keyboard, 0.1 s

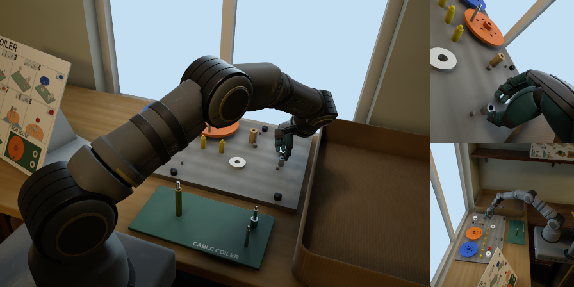R 202 556 786, -1 100 0, -17 0 99, 25, tips 12 21 105, 21 58 106, 5 58 106. Base. Camera 613, 2 56 83, 100 -4 0

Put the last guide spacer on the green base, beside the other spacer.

> f6 x11 thumb 0 2 0 index 0 -2 0 middle 0 -3 0
